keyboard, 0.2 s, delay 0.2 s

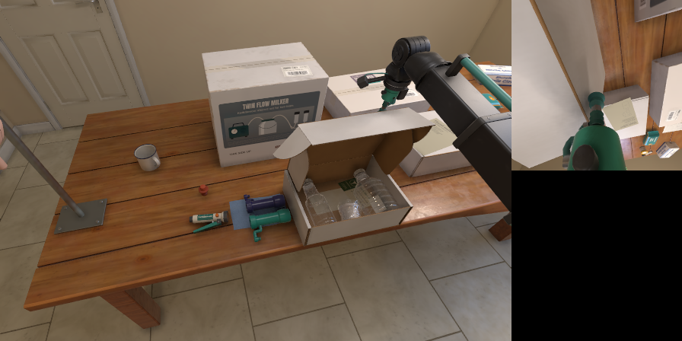R 377 491 683, -2 100 7, -22 -7 97, 40. Camera 831, -1 74 67, 100 1 0

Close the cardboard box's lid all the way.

> d5 f8 s19
